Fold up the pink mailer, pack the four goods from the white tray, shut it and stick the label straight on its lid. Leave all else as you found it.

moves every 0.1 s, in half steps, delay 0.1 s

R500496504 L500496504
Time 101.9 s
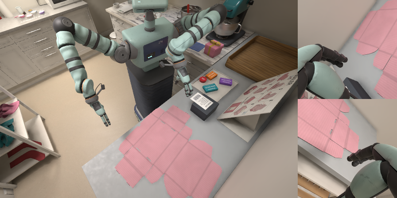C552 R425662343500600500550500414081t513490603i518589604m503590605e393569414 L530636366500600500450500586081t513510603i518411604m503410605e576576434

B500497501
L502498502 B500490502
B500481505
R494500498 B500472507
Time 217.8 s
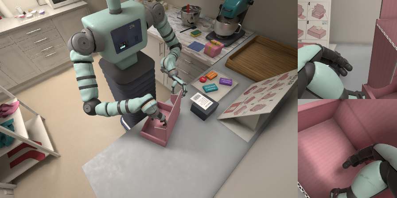C552 R494675344472595514592531477045t513517605i518567606m503583607e415638347 L528659376479571433410512541040t513487605i517434605m504434605e537651484

R463462507486512472500m500484499e432520523 L509496516532502485500t500514500i500487500m500487500e509496471
R456474508487518477500m500493499 L516500518532504485500t500514500i500486500m500486500e513492475
R451486509487522479500 L527500524532510485500e522486488
R451502509490522482500 L549504537525518486500e550464522
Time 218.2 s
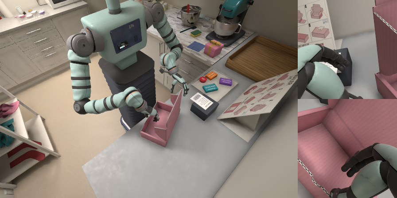C552 R486668344492600505593509466032t513517605i518562605m503562606e399642352 L530660380486587453413512547069t513501605i518420606m504420605e539651478

R460520509492518488500 L570506545518526487500e574440555
R478534509495510494500 L579506550513530488500e577424568
R494544505 L582506550513532488500
R500542503 L584508548515532489500
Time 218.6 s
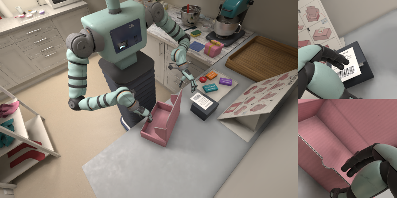C552 R480674346500600500590500456032t513517605i518562605m503562606e387646360 L546661390488594468426513566074t513504605i518418605m504418605e553639488

R500530500 L582508547515532489500
R497514500 L580508547515532489500
L577506547515532489500
L575506548513532488500
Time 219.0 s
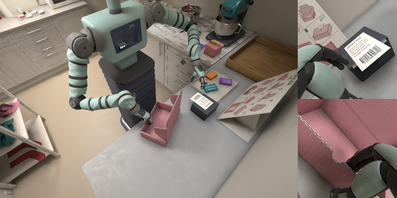C552 R480680346500600500590500456032t513517605i518562605m503562606e386648363 L564664401490598482445509583074t513504605i518418605m504418605e563620501

R499498501 L577506549513532488500
L580508550515530487500
L577506547513530488500
L562504539512526489500
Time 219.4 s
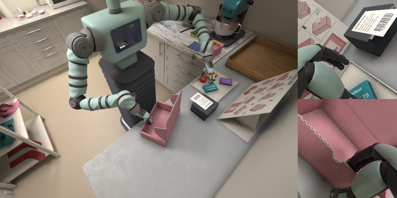C552 R480680346500600500590500456032t513517605i518562605m503562606e386648363 L582666412496600494467504594074t513504605i517418605m504418605e567604506

L545502529509520492500
L523500517
L504498504501504499500
hold
